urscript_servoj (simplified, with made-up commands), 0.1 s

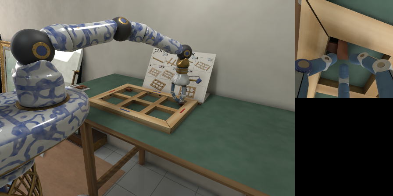R joints 5 76 -50 54 53 69 144, 623 -264 41, 1 1 -100, -98 20 -1, 17, tips 0 -22 148, 18 9 147, -7 3 146. Torso joints 589. Base. Camera -218 -581 404, 79 49 -38, 54 -84 3
servoj([0.0925, 1.3255, -0.8715, 0.9376, 0.9304, 1.2030, 2.5219])
rq_move(225)
set_thumb([0.000, -0.022, 0.148])
set_index([0.018, 0.009, 0.147])
set_middle([-0.007, 0.003, 0.146])
set_torso([0.589])
set_base([0.000, 0.000, 0.0000])

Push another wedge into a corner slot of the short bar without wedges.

servoj([0.0239, 1.2776, -0.8758, 1.0766, 0.9212, 1.1640, 2.4940])
rq_move(227)
set_thumb([0.000, -0.021, 0.147])
set_index([0.017, 0.009, 0.147])
set_middle([-0.006, 0.004, 0.146])
set_base([0.000, 0.000, -0.0001])
